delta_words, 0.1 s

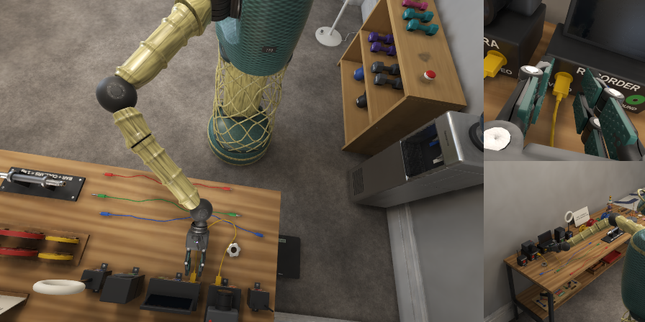R -77 974 -59, -8 45 -89, -100 0 9, 35. Base. Camera 1055, 10 92 37, 99 -11 0

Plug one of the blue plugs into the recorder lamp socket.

R right 12 up 19 away 21 tipaway 4 ccw 6 B500500500
